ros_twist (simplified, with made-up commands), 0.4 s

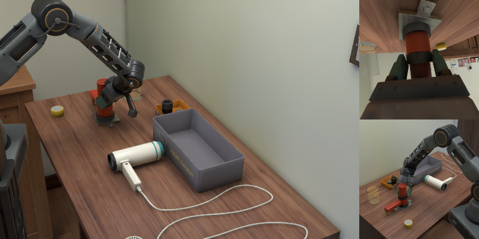R 339 -358 82, 46 49 -74, -73 68 -1, 57. Base. Camera -1197 -422 919, 85 -11 -51, -11 -99 3

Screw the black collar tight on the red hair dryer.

twist: {linear: {x: -0.006, y: 0.018, z: 0.002}, angular: {x: 0.01, y: 0.01, z: -1.62}}
gripper: {position: 0.051}
cmd_vel: {linear: {x: 0.000, y: 0.000}, angular: {z: 0.000}}
